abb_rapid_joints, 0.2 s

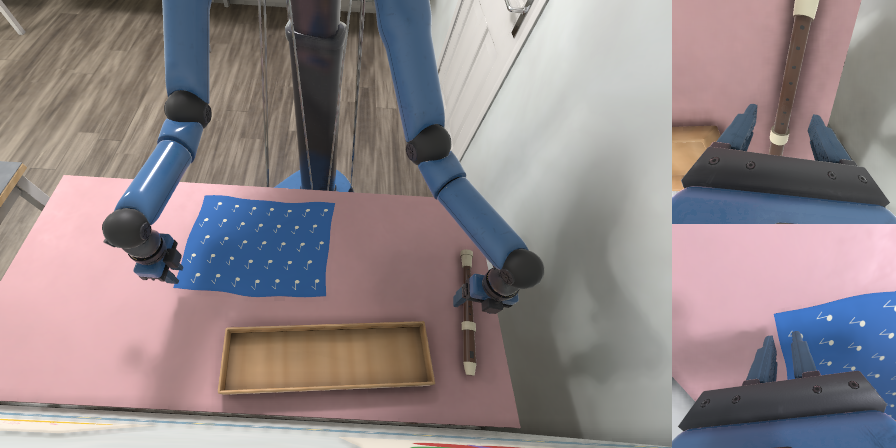R joints -7 34 63 0 -97 -94, 627 -146 854, 0 0 -100, -98 -19 0, 24. L joints 42 35 57 0 -92 -37, 497 587 835, 0 0 -100, -8 100 0, 72. Torso joints 696. Camera 826 288 1624, -50 -10 -86, -26 97 4
T_ROB_R: MoveAbsJ [-7.2,33.7,62.7,-0.1,-96.5,-93.7], vmax, fine, tool0;
T_ROB_R: g_MoveTo 24.2;
T_ROB_L: MoveAbsJ [41.7,35.2,56.7,0.0,-91.9,-37.3], vmax, fine, tool0;
T_ROB_L: g_MoveTo 72.5;
Set_torso [696.5];

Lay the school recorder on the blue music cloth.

T_ROB_R: MoveAbsJ [-7.3,33.7,62.6,-0.1,-96.5,-93.6], vmax, fine, tool0;
T_ROB_L: MoveAbsJ [41.7,35.4,56.4,0.0,-91.9,-37.2], vmax, fine, tool0;
